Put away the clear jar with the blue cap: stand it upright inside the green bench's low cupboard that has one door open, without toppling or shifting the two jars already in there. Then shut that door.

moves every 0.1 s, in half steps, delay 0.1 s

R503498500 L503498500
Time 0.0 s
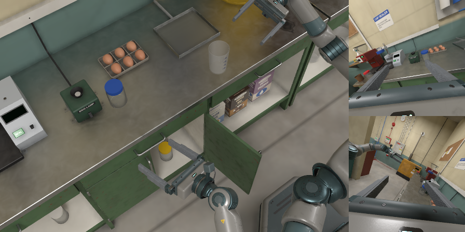C558 R556759503432507427429469563128e656810518 L469765381424515564565523572128e540778259

L499500514500500497500
L491504538499500496496
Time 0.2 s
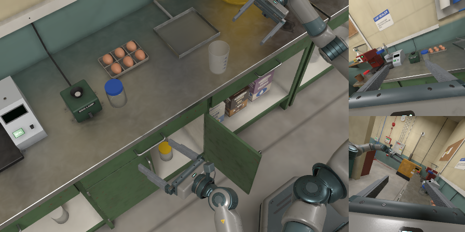C558 R555759503432507427429469563128e656810518 L469765381424515564565523572128e540778259

L482510570498500489500
L470516599497498484500e366512600
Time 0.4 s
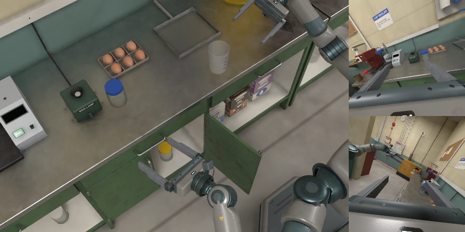C558 R556759503432507427429469563128e656810518 L467765386425517564566522572124e534777263

L464520620496496480500e339532635
L462522632494496478496
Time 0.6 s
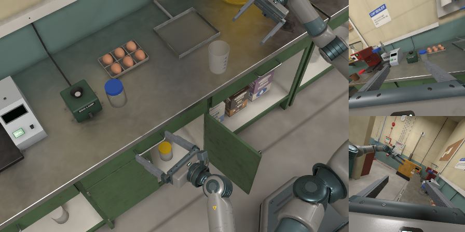C558 R555759503432507427429469563128e656810518 L464767395426522563567520572124e521779272

L462522635494494476500
L462524632493492474500
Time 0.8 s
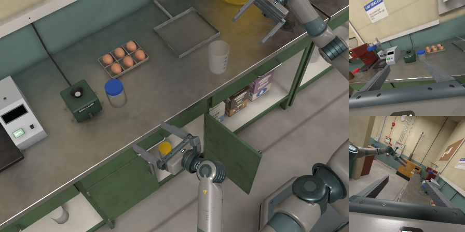C558 R555759503432507427429469563128e656810519 L461769406426528562567517572120e508784286

L462526632492490473497e373574728
L464528634490488471500e401556735
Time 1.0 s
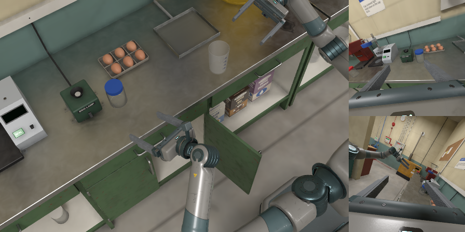C558 R555759503432507427429469563128e656810519 L457771416427535559566513574117e497790303

L462526635488484468500
L465528635485482465500
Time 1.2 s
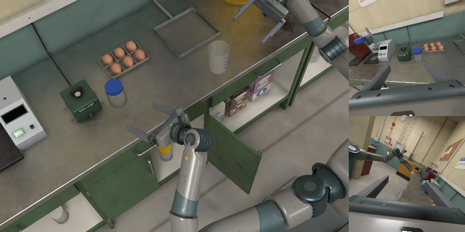C558 R555759503432507427429469563128e656810519 L454774427429543555565509576117e490794322

R503498497 L465528632484478464496
L465532627482476462500
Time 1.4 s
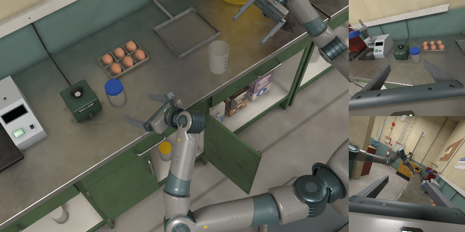C558 R555759503432507427429469563128e656810519 L450776438431553550561506579113e486794340

L464534620484474464500
L461540612485474465500
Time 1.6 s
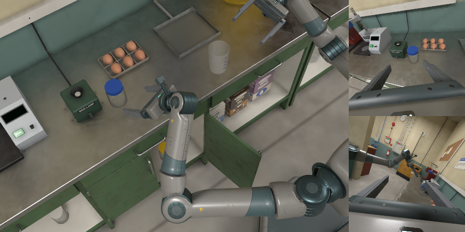C558 R555759503432507427429469563128e656810519 L448779445434561544558504582113e486794348

R504498499 L458546601489478470497
L457550584492482475500
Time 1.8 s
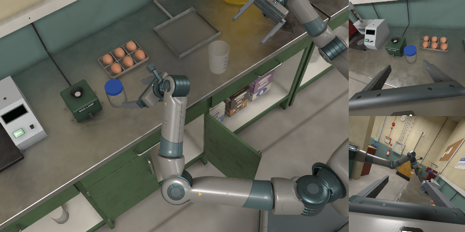C558 R555759503432507427429469563128e656810519 L444783456439571535551501586110e487790368

L457550563494488484500
L459544541
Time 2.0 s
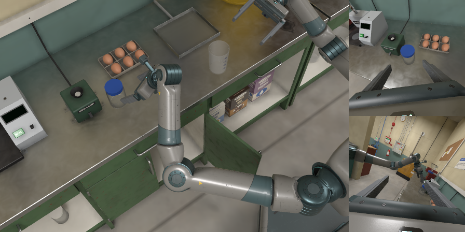C558 R555759503432507427429469563128e656810519 L441788463442575531548500588110e488790376

L467534524
L481520509501498501500
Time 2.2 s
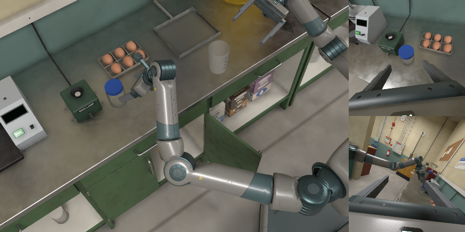C558 R555759503432507427429469563128e656810519 L438790465443576530547500588110e489790377

hold
L499500499
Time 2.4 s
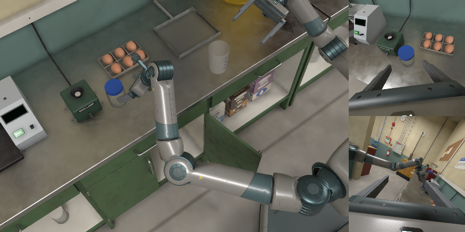C558 R555759503432507427429469563128e656810519 L437792466443576530546500589110e489790378

hold
hold
hold
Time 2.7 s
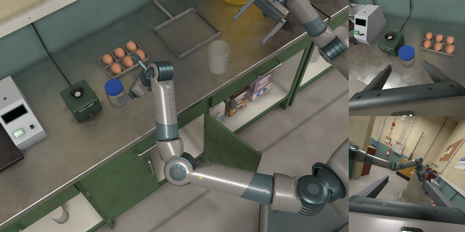C558 R555759503432507427429469563128e656810519 L436792466442576530546500589110e489791378

hold
L504494499
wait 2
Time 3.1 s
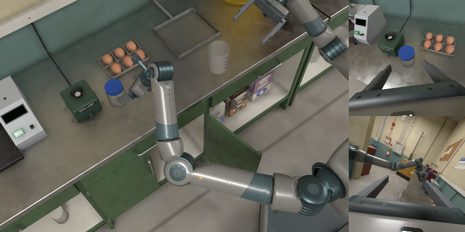C558 R555759503432507427429469563128e656810519 L436792466442576530546500589110e489791378

hold
hold
L488514508
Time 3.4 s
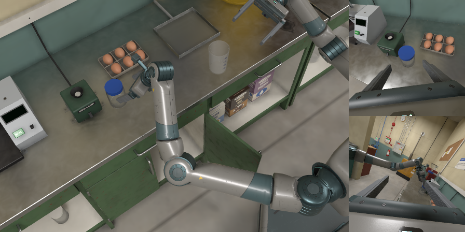C558 R555759503432507427429469563128e656810519 L436792466442576530546500589110e489791378

L472534517
L454556527
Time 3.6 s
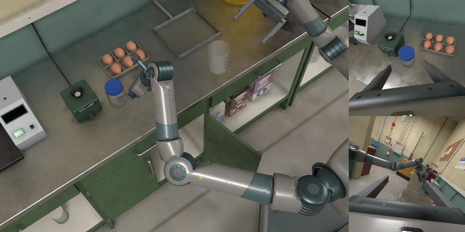C558 R556759503432507427429469563128e656810519 L436793466442576530546500589110e489791378

L444566533
L441570536500500500500
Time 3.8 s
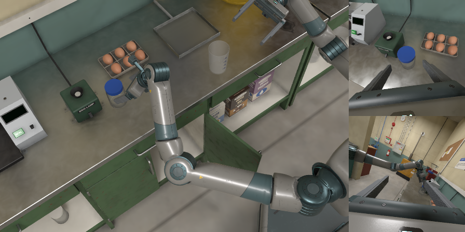C558 R555759503432507427429469563128e656810519 L430799469442576530546500589110e490793380

L443568535
L449562529
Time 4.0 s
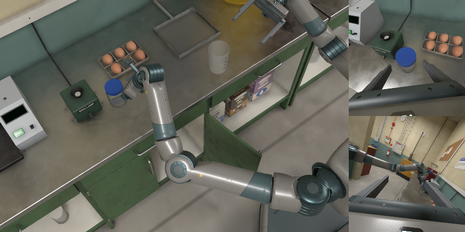C558 R555759503432507427429469563128e656810519 L425805472443576530546500589110e490795382

L456554526
L466542522
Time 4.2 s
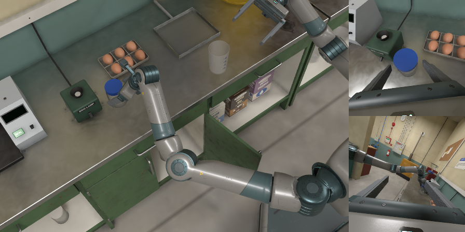C558 R555759503432507427429469563128e656810519 L421810475443576530546500589110e491796385

L474532515
L484518509
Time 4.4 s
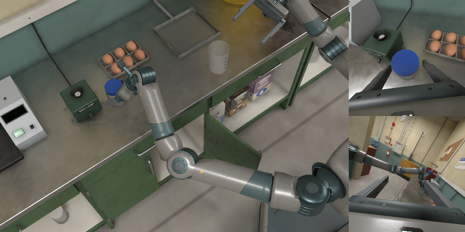C558 R555759503432507427429469563128e656810519 L419813476443576530546500589110e492797386

hold
hold
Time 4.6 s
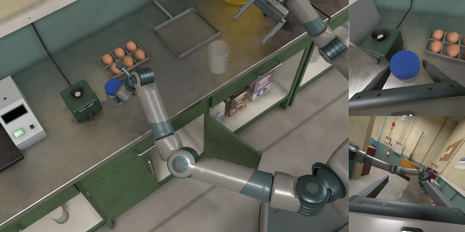C558 R555759503432507427429469563128e656810519 L418814477443576530546500589110e492797387

L503498500500500500461
hold
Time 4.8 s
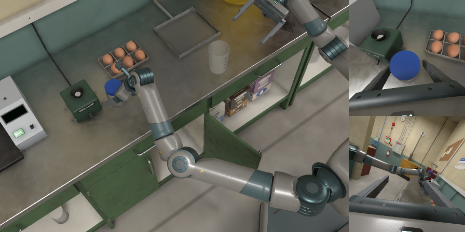C558 R555759503432507427429469563128e656810519 L417815477442576530546500589110e492797387

hold
hold
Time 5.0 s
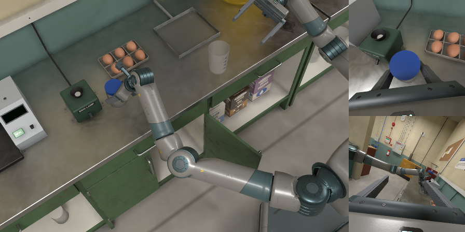C558 R555759503432507427429469563128e656810519 L417815477443576530546500589075e492797387

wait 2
R509500489503500497500 L512476495500500500493
R514504480503500495500 L523454487500502500504
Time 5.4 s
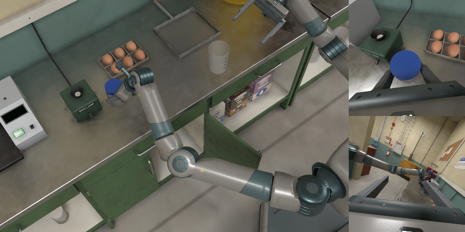C558 R555759503432507427429469563128e656810519 L417815477443576530546500589075e492797387

R520508469508502491500 L547434474500506500500
R525512462509502489500 L572428460500512500500
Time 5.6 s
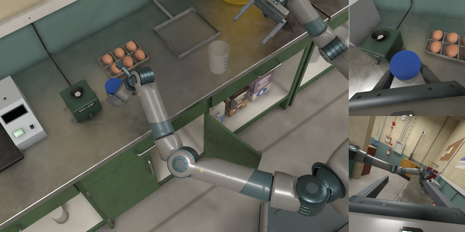C558 R556760501432509427428469563128e657810519 L419811476443576530546500589075e491796385

R530514455511502485500 L595442450500520500500
R533518447512502484500 L611462442500526500500
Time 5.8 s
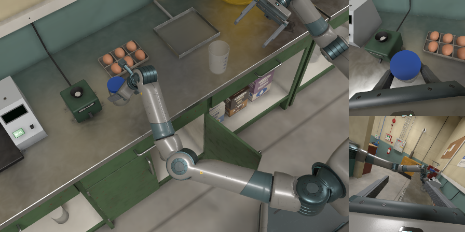C558 R558760499432512428428470563128e659810519 L423807474443576531548500588075e491795383

R537520443512502481500 L623484437500532500500
R539520439514502480500 L629496434499534499500
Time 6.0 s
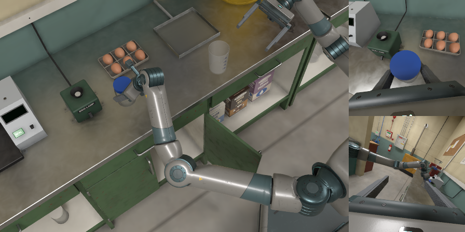C558 R560762495432517429427471562128e661810520 L431803470445576535554500584075e489796376

R541522437514502480500 L630500433499536499500
R541520437514504480500 L631500434500536497500
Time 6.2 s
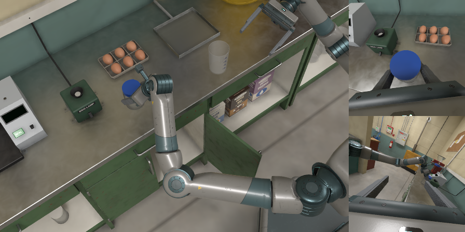C558 R563764489433525430426473562128e665808522 L443803463449575541563500578075e487800364

R541520437514504480500 L630502433499536499500
R542520439514504480500 L631502434499536499500
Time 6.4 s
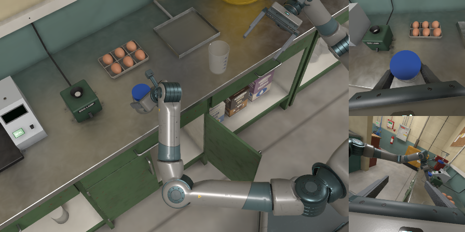C558 R566765486434530431425475561128e667808522 L451803460452575545569500573075e486801360

R539520441515502481500 L631504434499536499500
R537518446514502482500 L631512437497536497500
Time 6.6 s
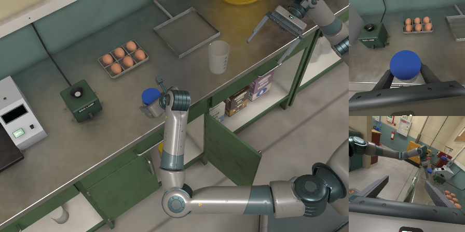C558 R569767479435538434425477561128e670805523 L463803453457575550577501564075e486802349

R534516451512502484500 L628530443497536497500
R532516455511502485500 L622550451497534497500
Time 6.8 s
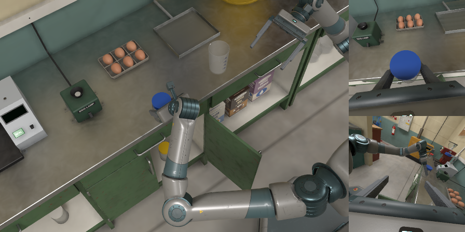C558 R572769476436543436424478561128e671803524 L471804449461575553581501558075e486802345

R529514461509502486500 L606576465497532497500
R526512463509502486500 L586592480497526497500
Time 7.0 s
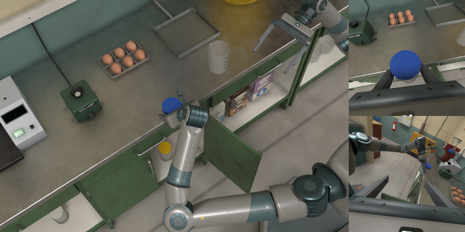C558 R574770472438547438424479561128e672801524 L481807445466576556586501550075e487803339

R523510466508502488500 L566598493497522497500
R520508471506502489500 L548592500499516499500
